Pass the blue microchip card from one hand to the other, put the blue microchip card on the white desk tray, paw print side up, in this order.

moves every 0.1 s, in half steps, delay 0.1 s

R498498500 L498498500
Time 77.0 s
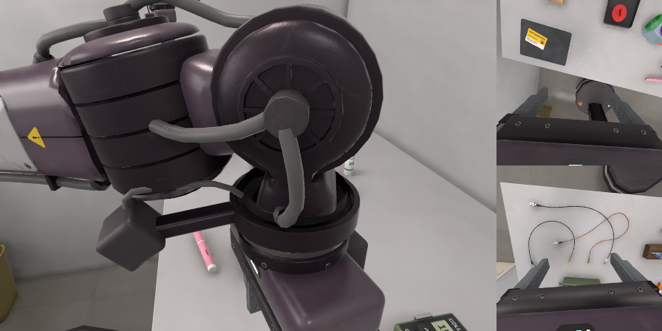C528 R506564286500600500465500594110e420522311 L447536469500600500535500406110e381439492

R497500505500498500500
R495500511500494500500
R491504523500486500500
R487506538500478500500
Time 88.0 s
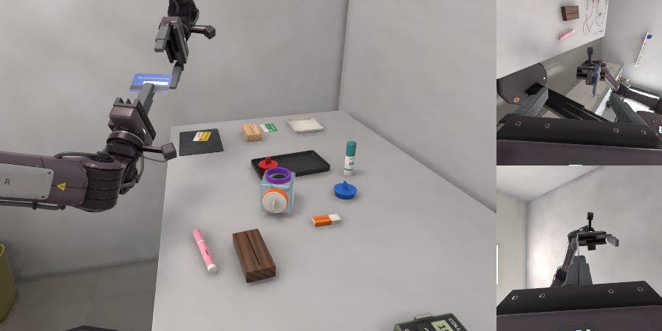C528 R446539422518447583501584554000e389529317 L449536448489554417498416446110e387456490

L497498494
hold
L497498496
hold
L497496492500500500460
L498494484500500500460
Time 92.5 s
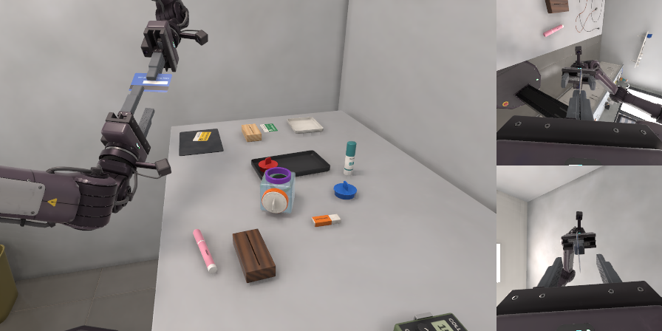C528 R444546411517446583502584554070e390529310 L446537425489554416498416446000e383462492

R487538435500500500540
R486530447
R491518465
R495510482
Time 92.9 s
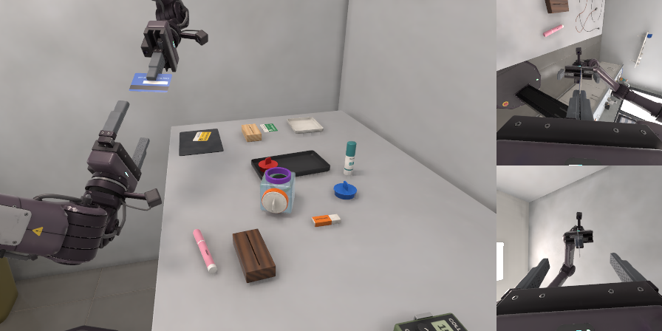C528 R441553400517447583502584554110e392527303 L446537425489554416498416446000e383462492

hold
R498500498
hold
hold
B500502497
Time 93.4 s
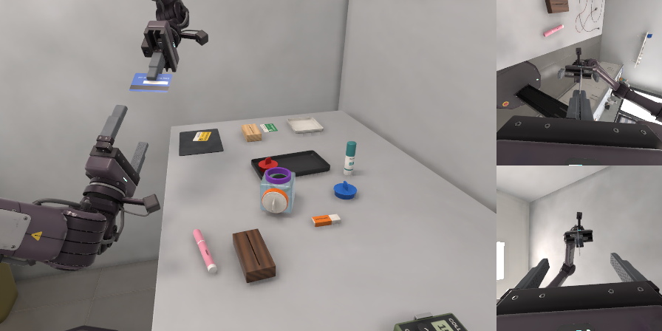C528 R441554399517446583502584554110e393527303 L446537425489554416498416446000e383462492

B501508490
B503516479
B506524468
B507532458
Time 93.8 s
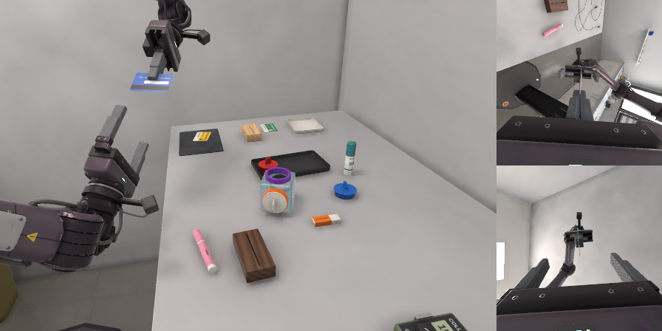C528 R442554399521446582504584554110e388527307 L448537424485554417496416446000e390462496

B509539449
B511545441
B512550434
B513554428
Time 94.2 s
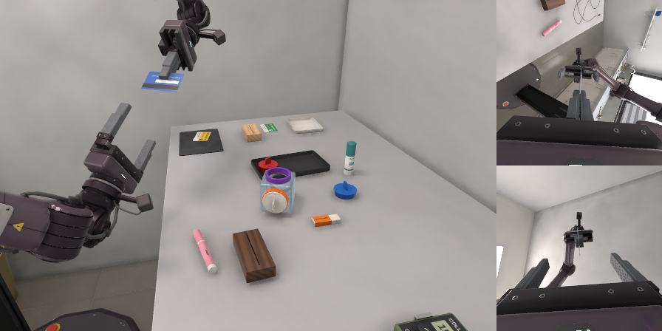C528 R444554403534446577513584553110e375527321 L454537427472554421487416447000e410462507

B514556425
B515557423
B515558422
B515557423
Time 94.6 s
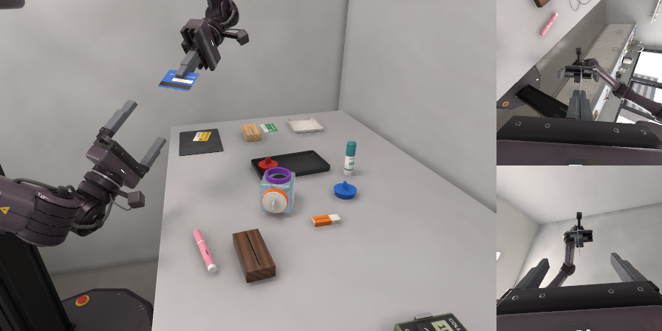C528 R448554406551446567525584548110e362527343 L464537427454554429475416452000e440462515

B514555426
B513552431
B511547437
B509541445
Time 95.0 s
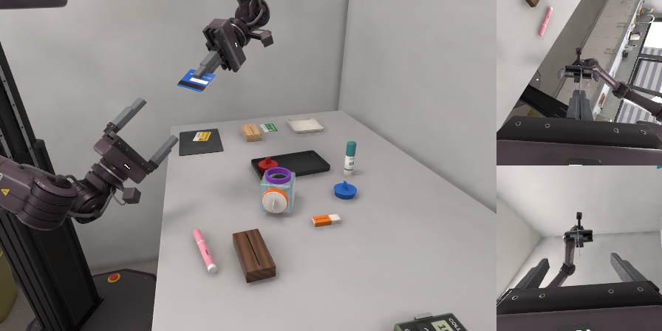C528 R453554408563447556534584542110e357527360 L472537426441554440466416458000e462462517

B508536453
B506529462
B504521472
B503512483
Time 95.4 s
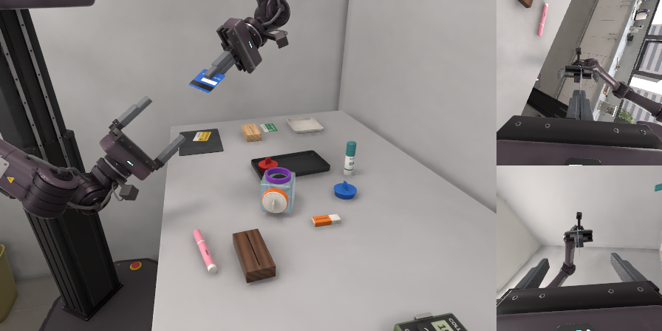C528 R457554409571447545540584536110e353527378 L478537424432554450460416464000e484462515

hold
hold
R495498497
hold
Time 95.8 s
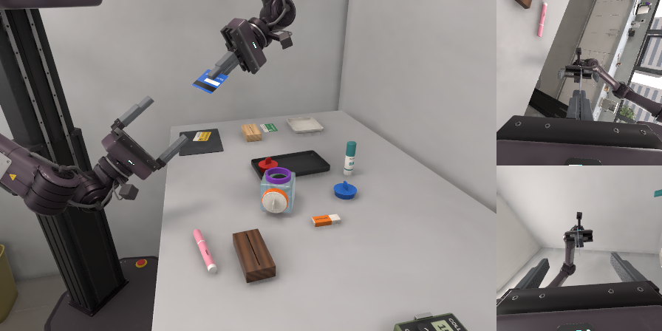C528 R457554409572446544541584536110e353527379 L479537423431554451459416464000e485462515

hold
hold
hold
hold
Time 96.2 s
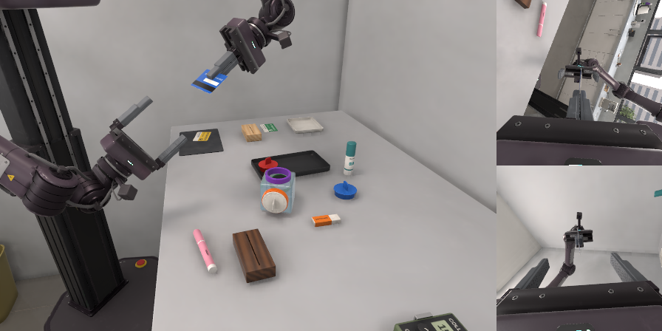C528 R457554409572446544541584536110e353527379 L479537423431554451459416464000e485462515

hold
L501502510501500496500
L510508525503502492500
L521516546506504485500
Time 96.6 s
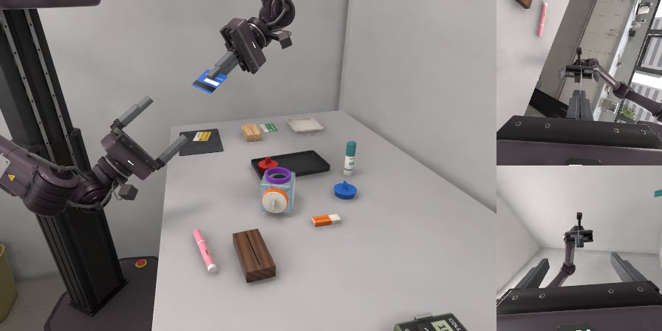C528 R457554409572446544541584536110e353527379 L480538424432556452458417464000e485461516

L531526564509506478500
L540532581512508472500
L543534591514510470500
L544536595514510468500e493472523
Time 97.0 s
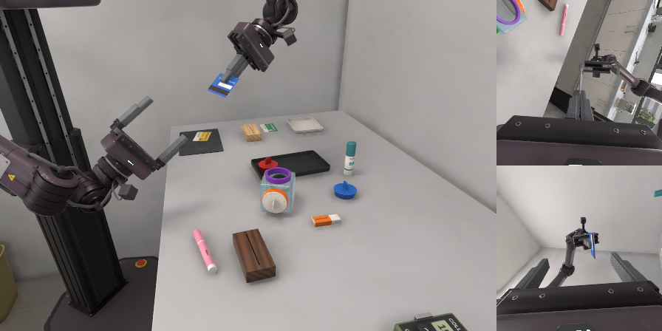C528 R457554409572446544541584536110e353527379 L487543437440568458445426461000e484457519

L548536594514510468500e493474521
L548534594514510468500
L548536594514510468500e486502530
L548536594514508468500
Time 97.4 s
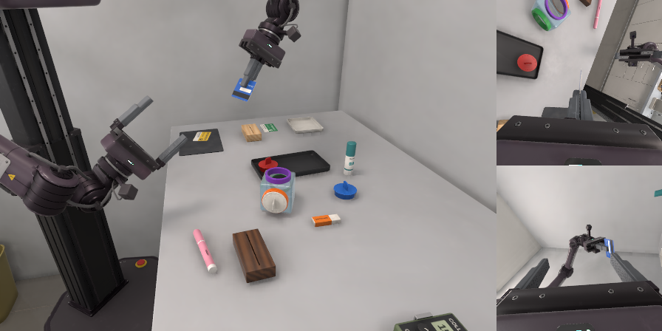C528 R457554409572446544541584536110e353527379 L499552461458586470424449460000e481452528

L548534596515508465500e479510539
L550532594515510465500
L550532594514510468500
L550532592514508468500e474512532
